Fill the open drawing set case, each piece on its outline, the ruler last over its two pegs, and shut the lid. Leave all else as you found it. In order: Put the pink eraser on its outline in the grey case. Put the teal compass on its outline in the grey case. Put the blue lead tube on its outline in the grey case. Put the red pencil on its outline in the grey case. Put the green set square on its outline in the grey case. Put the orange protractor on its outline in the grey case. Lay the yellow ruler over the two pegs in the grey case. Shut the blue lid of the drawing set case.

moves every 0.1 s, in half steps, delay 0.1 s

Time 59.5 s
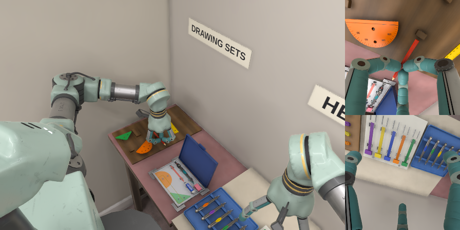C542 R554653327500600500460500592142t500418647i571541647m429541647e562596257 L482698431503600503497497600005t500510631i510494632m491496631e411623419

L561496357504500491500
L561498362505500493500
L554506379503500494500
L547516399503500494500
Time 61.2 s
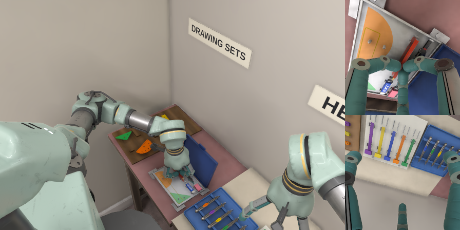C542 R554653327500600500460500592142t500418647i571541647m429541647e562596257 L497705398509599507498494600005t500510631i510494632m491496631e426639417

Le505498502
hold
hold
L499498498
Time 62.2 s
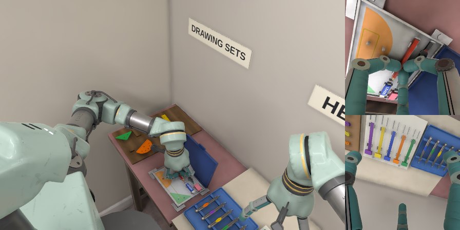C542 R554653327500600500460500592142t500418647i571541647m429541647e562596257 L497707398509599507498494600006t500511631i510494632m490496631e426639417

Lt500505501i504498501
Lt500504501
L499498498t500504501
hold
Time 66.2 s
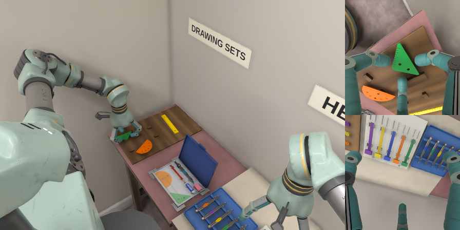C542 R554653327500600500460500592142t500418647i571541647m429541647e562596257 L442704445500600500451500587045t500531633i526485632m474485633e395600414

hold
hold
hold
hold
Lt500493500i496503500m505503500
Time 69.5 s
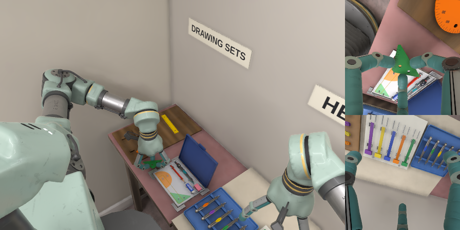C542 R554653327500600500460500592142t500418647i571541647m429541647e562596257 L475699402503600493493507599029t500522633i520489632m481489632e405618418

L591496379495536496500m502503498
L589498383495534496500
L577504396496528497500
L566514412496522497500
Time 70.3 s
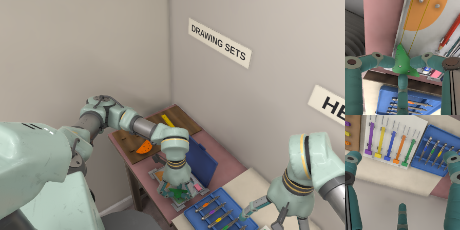C542 R554653327500600500460500592142t500418647i571541647m429541647e562596257 L496702374504599488519511598029t500522633i520489632m481490632e432643416

hold
hold
hold
L499504498502502499500
L499510498501502497500
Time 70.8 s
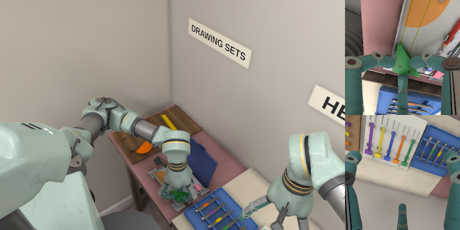C542 R554653327500600500460500592142t500418647i571541647m429541647e562596257 L497703373504599488519511598029t500522633i520489632m481490632e434644415

L499516498
L499516498
hold
hold
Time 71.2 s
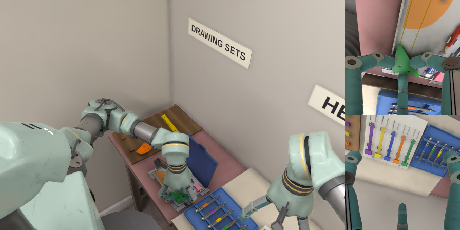C542 R554653327500600500460500592142t500418647i571541647m429541647e562596257 L497705374505599489520510598029t500522633i520489632m481490632e433645415

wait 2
L499496498t500498499i498502499m501502499
L499494498t500499500i499501500m501501500
Lt500501500i501500500m499500500
Lt500502500i502499500m498499500
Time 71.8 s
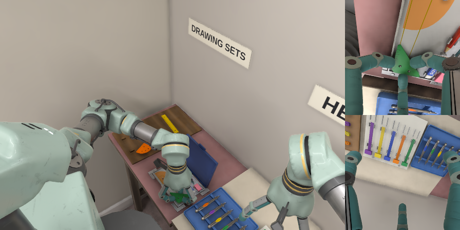C542 R554653327500600500460500592142t500418647i571541647m429541647e562596257 L497706374505599489520510598029t500523633i520489632m481490632e433646414

Lt500504500i503498500m497498500
Lm497498500
Lm498498500
Li501499500
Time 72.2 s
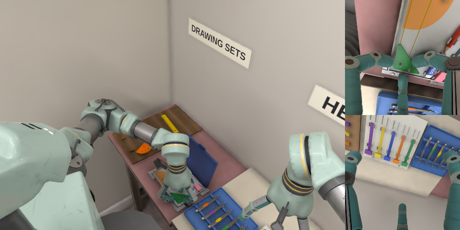C542 R554653327500600500460500592142t500418647i571541647m429541647e562596257 L497706374505599489520510598036t500526633i523488633m477488632e433645415

L499494498t500503500i502498500m497498500
L499486498t500508503i507495504m493495504
L499476498t500507502
L494462506502504499500
L487454518502510499500
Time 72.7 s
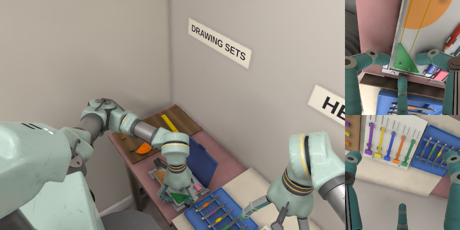C542 R554653327500600500460500592142t500418647i571541647m429541647e562596257 L497704374505599489520510598049t500533635i528484636m472484636e433645415

L472460545504522500500m499500500
L456472574506534499500
L442486598507546501500
L434494612507552501500t500501502
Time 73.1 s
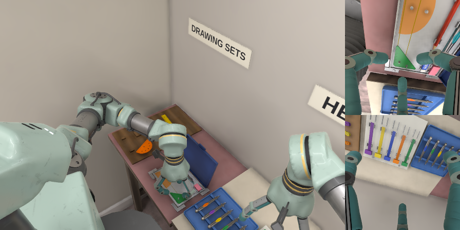C542 R554653327500600500460500592142t500418647i571541647m429541647e562596257 L494699379504599490528509596053t500534635i530483636m470483636e429639417

L430496618507554501500
L429496621509554500500t500500501
L429496621509556500500
L429498621509556500500
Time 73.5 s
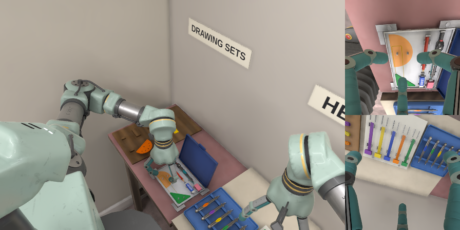C542 R554653327500600500460500592142t500418647i571541647m429541647e562596257 L484699396502600492552506585053t500535637i530483636m470483636e416628419

L429498619509556500500
L431498615509554500500
L437498605509550500500
L445496592509542500500
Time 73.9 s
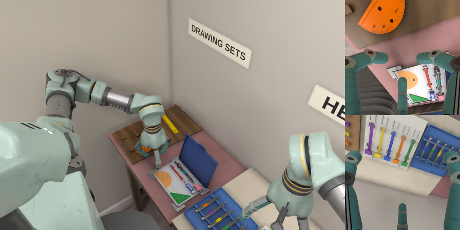C542 R554653327500600500460500592142t500418647i571541647m429541647e562596257 L474699414500600496574502567053t500534636i530483636m470483636e406618418

L459496571506532499500
L470496549504524500500
L481496528
hold
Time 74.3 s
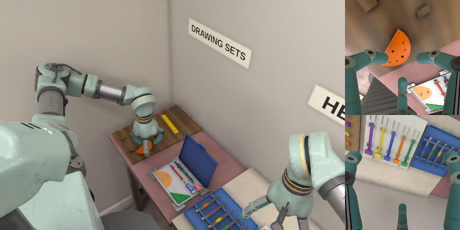C542 R554653327500600500460500592142t500418647i571541647m429541647e562596257 L466699427500600499586500551053t500534636i530483636m470483636e402612417

hold
hold
hold
L498504496
L498512496
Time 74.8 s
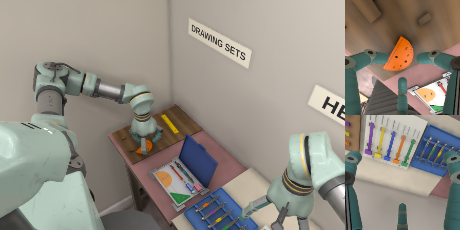C542 R554653327500600500460500592142t500418647i571541647m429541647e562596257 L465699429500600500588500548053t500534636i530483636m470483636e402612417

L498522496
L499526498
L499524498
L499520498
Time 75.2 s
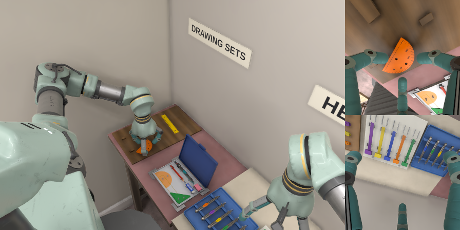C542 R554653327500600500460500592142t500418647i571541647m429541647e562596257 L465701429500600500588500548053t500534636i530483636m470483636e402613417

L499512498
hold
hold
hold
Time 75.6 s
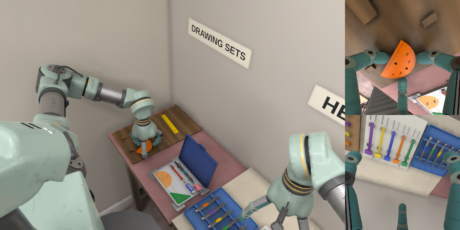C542 R554653327500600500460500592142t500418647i571541647m429541647e562596257 L465704429500600500588500548053t500534636i530483636m470483636e403614417

hold
Lt500492496i493504496m507504496
Lt500489496i490506496m510506496
Lt500498499i501500500m499500500
Lt500502500i499501500m500500501
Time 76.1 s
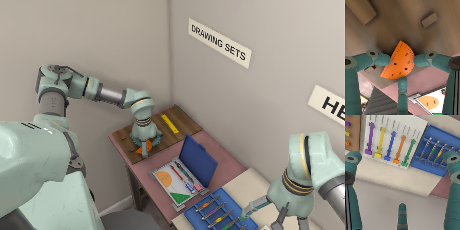C542 R554653327500600500460500592142t500418647i571541647m429541647e562596257 L465704429500600500588500548043t500528634i527485634m474486634e403614417

Li497501499m501499500
Lt500500499m503501498
Lt500498499i497502498
Lm503501498
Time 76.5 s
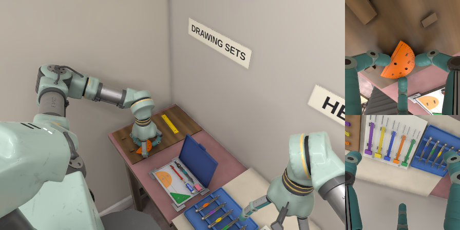C542 R554653327500600500460500592142t500418647i571541647m429541647e562596257 L465704429500600500588500548044t500531633i526485634m474485634e403614417

hold
hold
L499488498
L500478496500498500500i498501500
L505464488500488500500
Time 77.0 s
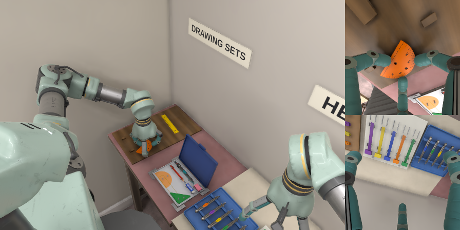C542 R554653327500600500460500592142t500418647i571541647m429541647e562596257 L465704429500600500588500548043t500530633i526485633m475486633e403614417

L512458473500474500500
L528466448501446502500m501501500
L544478421502418504500
L557488400500396504500
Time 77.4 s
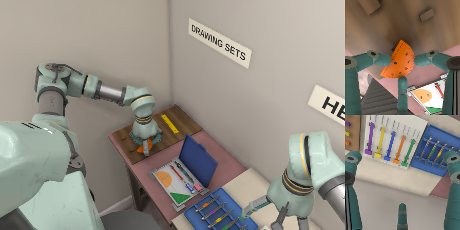C542 R554653327500600500460500592142t500418647i571541647m429541647e562596257 L467699426500600500582500557043t500530633i526485634m475486633e402613417

L563494390500384504500
L564496387500380504500
L563498390499384503500e574570505
L556508403499402503500
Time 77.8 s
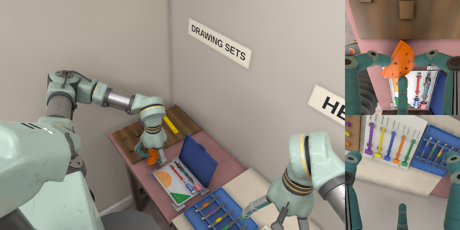C542 R554653327500600500460500592142t500418647i571541647m429541647e562596257 L476698411497600500540501592043t500530633i525485634m474486633e409621418

L545516420501428502500
L532524441501456502500
L521524459
L512518475500490500500
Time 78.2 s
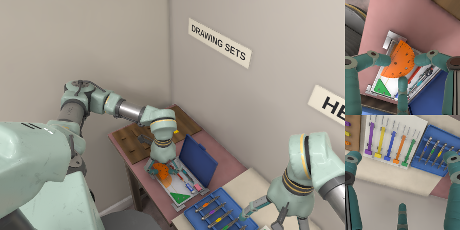C542 R554653327500600500460500592142t500418647i571541647m429541647e562596257 L483700398497600499497501600043t500530633i525485634m474486633e419630419

hold
hold
hold
hold
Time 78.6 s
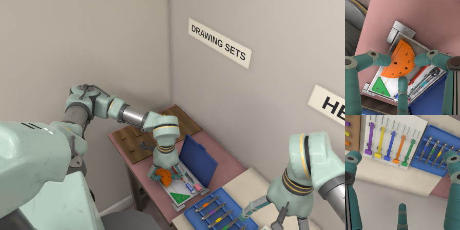C542 R554653327500600500460500592142t500418647i571541647m429541647e562596257 L485703395496600498493501600043t500530633i525485634m474486633e421633418

L499504498
L497510499499500498500
L497514499
L497512499
L499508498
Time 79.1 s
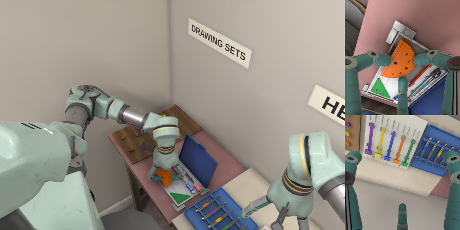C542 R554653327500600500460500592142t500418647i571541647m429541647e562596257 L485705395497600498493502600043t500530633i525485634m474486633e421634418

hold
hold
hold
hold
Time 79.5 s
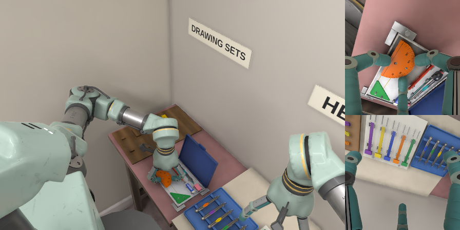C542 R554653327500600500460500592142t500418647i571541647m429541647e562596257 L485706395497600498493502600043t500530633i525485634m474486633e421634418

Li499501500m501500500
Lt500499500i499500500m501500500
Lt500502500i501499500m499499500
Lt500503500i502499500m497499500
hold
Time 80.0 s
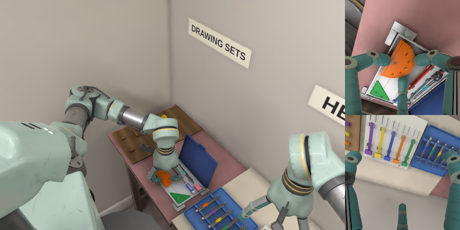C542 R554653327500600500460500592142t500418647i571541647m429541647e562596257 L485706395497600498493502600044t500531634i526485634m474485633e421634418

Li502499500
hold
Lt500499500
hold
Lm501500500
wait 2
L499486498t500496499i496502499m504501499
L498476501
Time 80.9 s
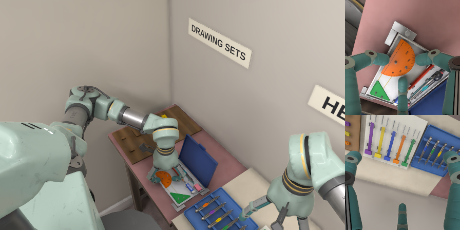C542 R554653327500600500460500592142t500418647i571541647m429541647e562596257 L485706396497600498493502600048t500532633i528484634m473485633e421634418

L498460508m504502499
L495452521500502500500i497502500
L493456550t500498500i498501500
L487466580500504500500
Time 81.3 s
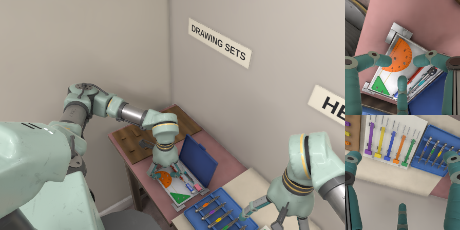C542 R554653327500600500460500592142t500418647i571541647m429541647e562596257 L485701397497600498493502600039t500528633i524486633m477486633e420632418

L483478610502504499500
L480486625501506497500
L480490634501506497500
L484492637501506497500
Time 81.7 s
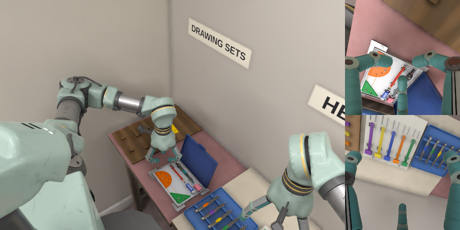C542 R554653327500600500460500592142t500418647i571541647m429541647e562596257 L482698413498600498495502600037t500526633i523487633m477487632e415626419

L494494638504506498500
L506496636504506498500
L520498635504506498500
L528500633504508498500
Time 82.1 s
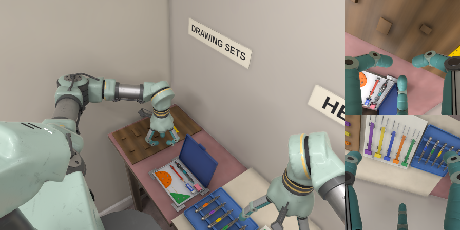C542 R554653327500600500460500592142t500418647i571541647m429541647e562596257 L482697434499600498499501600037t500526633i523487633m477487632e414624419

L531500631
L533500626504508498500
L530504613
L525508596
